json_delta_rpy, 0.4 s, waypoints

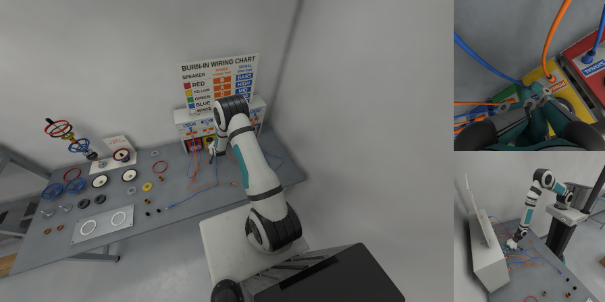R 699 22 47, 69 -2 -73, 73 -2 69, 24, tips 0 40 59, -15 10 70, 9 4 143, -9 3 143, 11 0 74. Base. Camera 11 163 918, 57 -20 -80, -33 -94 0

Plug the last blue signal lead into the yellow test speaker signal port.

{"arm": {"position": {"x": 10.5, "y": -0.5, "z": 2.9}, "rotation": {"roll": 0.0, "pitch": -0.4, "yaw": 0.0}, "grip": 0.18, "thumb": {"thumb_x": 0.0, "thumb_y": -3.4, "thumb_z": 22.9}, "index": {"index_x": 20.6, "index_y": -11.9, "index_z": -46.7}, "middle": {"middle_x": -4.0, "middle_y": 9.4, "middle_z": 3.2}, "ring": {"ring_x": 3.0, "ring_y": 10.9, "ring_z": 3.8}, "little": {"little_x": -15.5, "little_y": 4.4, "little_z": -54.8}}, "base": {"forward": 0.2, "left": 0.0, "turn_left": 0.0}}
